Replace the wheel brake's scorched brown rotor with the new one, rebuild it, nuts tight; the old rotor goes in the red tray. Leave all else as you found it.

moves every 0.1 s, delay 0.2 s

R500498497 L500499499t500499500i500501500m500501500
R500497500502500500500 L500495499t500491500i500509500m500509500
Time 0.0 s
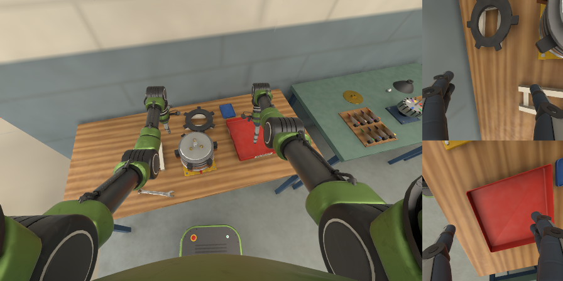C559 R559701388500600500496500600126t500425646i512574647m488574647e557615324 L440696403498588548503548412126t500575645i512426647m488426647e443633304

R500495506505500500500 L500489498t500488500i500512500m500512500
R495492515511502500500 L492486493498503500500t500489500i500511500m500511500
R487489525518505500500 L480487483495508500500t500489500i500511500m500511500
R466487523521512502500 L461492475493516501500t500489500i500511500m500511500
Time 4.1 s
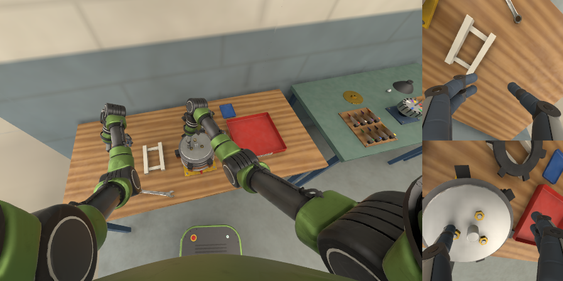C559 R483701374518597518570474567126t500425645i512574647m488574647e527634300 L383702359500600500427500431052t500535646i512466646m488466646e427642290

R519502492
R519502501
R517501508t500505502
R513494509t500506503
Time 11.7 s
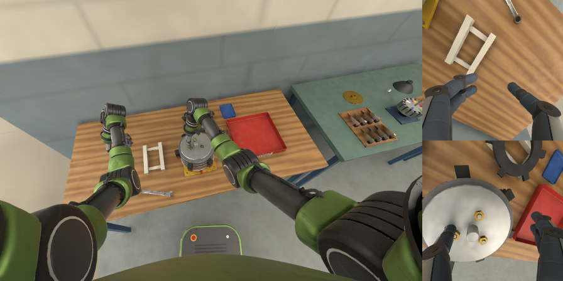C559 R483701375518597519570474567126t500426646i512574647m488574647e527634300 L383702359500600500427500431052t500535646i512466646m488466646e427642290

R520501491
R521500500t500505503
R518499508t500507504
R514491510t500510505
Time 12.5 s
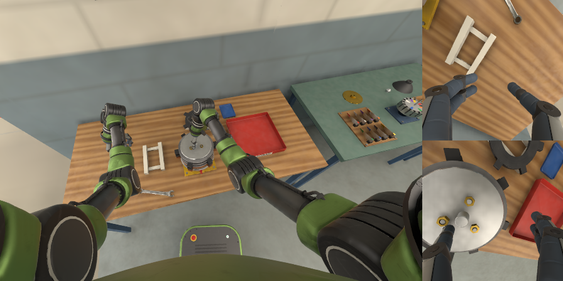C559 R490698374518597518569475568126t500428647i512574647m488574647e530637298 L383702359500600500427500431052t500535646i512466646m488466646e427641291

Rt500497498
hold
Rt500497499
R494500504
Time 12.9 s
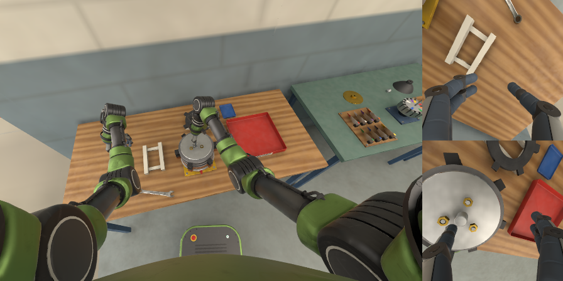C559 R491697374518597518569474567126t500426646i512574647m488574647e531637298 L383702359500600500427500431052t500535646i512466646m488466646e427642291

R479501511
R473505513
R479512507
R490514497
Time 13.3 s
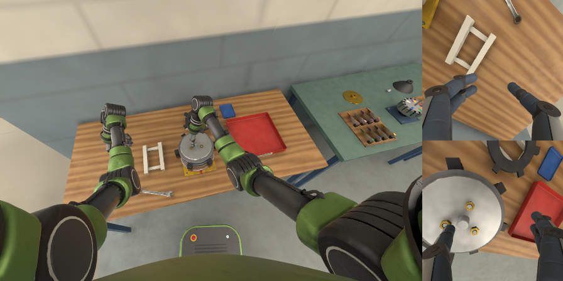C559 R486697377518597518569474567126t500424646i512574647m488574647e527633302 L383702359500600500427500431052t500535646i512466646m488466646e427642290

R498510487
R504504482
R508501480
R513501483
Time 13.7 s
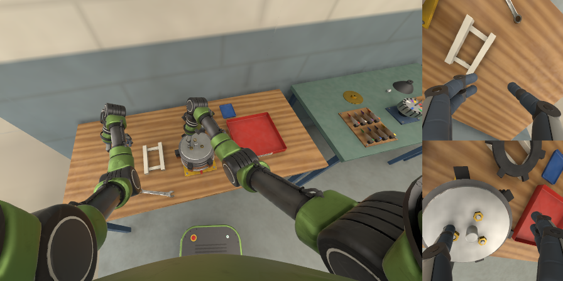C559 R483701376518597518570474567126t500425646i512574647m488574647e527633300 L383702359501600500427500431052t500535646i512466646m488466646e427642290

R518501487t500502500
R520500497t500505502
R519500506t500507503
R516495510t500509504
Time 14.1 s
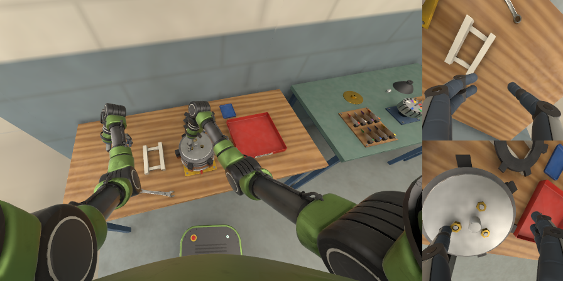C559 R487701372518597518570475567126t500419643i512574647m488574647e530638297 L383702359501600500427500431052t500535646i512466646m488466646e427642291

R512486510t500511505
R500483512t500513506
R482487516t500509504
R474498514t500502501
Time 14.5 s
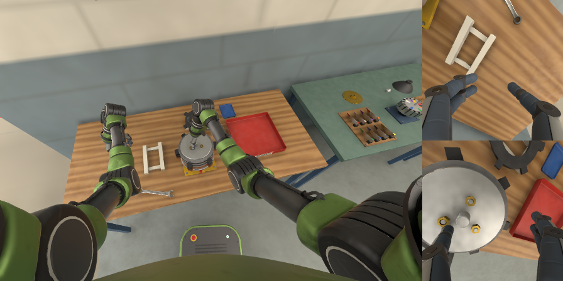C559 R490699375518597518569475568126t500427646i512574647m488574647e530637299 L383702360500600500427500431052t500535646i512466646m488466646e426641291

R479509508t500499499
R490514496t500496498
R499510486
R504504481t500497499
